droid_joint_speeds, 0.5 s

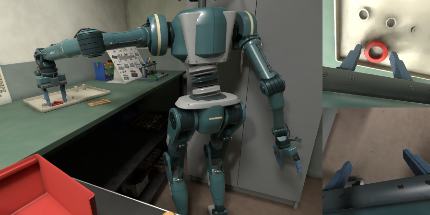R joints -42 6 27 56 10 -31 57, -156 -444 494, -27 -21 -94, -96 -5 29, 110. L joints 95 131 -100 85 88 -84 -6, 54 702 934, 0 -1 -100, 65 -76 0, 61. Torso joints 422. Base. Camera -870 368 1181, 93 -16 -34, -19 -98 -5

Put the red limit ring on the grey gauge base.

[0.00, 0.00, 0.00, 0.00, 0.00, 0.00, 0.00, 0.00, 0.01, 0.00, -0.03, -0.01, 0.00, 0.03, -0.01, 0.44, 0.000, 0.000, 0.000, 0.000]
